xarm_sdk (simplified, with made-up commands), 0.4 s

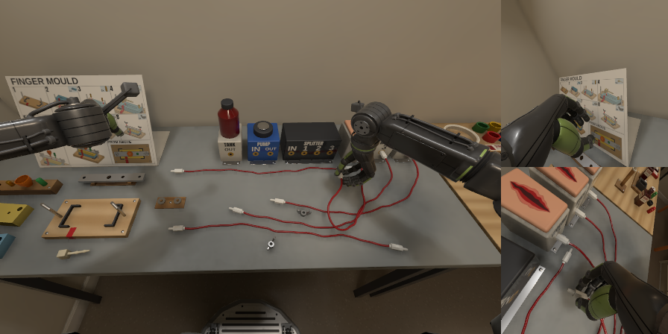R 505 -289 56, 4 43 -90, -9 -90 -43, 8, tips 15 35 124, 26 57 125, 3 59 125, -12 55 122, -28 54 109. L 535 364 220, 45 8 -89, -56 -75 -35, 25, tips 15 -27 124, 21 -66 125, 4 -67 125, -12 -67 121, -27 -69 109. Base. Head 0 50. Camera 100 0 575, 64 0 -77, 0 -100 0
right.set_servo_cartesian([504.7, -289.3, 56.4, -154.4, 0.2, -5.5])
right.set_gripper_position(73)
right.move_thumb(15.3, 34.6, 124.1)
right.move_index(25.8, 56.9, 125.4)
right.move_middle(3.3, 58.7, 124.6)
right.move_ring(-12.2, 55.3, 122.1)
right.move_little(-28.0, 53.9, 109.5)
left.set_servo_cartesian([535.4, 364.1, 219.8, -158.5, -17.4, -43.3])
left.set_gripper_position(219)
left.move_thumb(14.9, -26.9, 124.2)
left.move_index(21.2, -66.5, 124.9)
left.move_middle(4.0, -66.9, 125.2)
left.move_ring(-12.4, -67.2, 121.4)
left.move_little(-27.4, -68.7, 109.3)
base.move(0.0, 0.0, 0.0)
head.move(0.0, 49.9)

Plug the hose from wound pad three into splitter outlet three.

right.set_servo_cartesian([562.6, -286.8, 46.1, -154.4, 0.8, -6.9])
right.set_gripper_position(0)
right.move_thumb(19.2, 70.6, 106.1)
right.move_index(20.0, 38.0, 116.8)
right.move_middle(4.4, 49.9, 120.9)
right.move_ring(-11.6, 49.2, 119.5)
right.move_little(-27.9, 54.3, 109.5)
left.set_servo_cartesian([536.3, 364.5, 219.2, -158.6, -17.4, -43.3])
left.set_gripper_position(222)
left.move_thumb(14.8, -26.4, 124.3)
left.move_index(21.2, -66.7, 125.2)
left.move_middle(4.0, -67.1, 125.3)
left.move_ring(-12.5, -67.0, 121.5)
left.move_little(-27.1, -68.6, 109.3)
base.move(0.0, 0.1, 0.0)
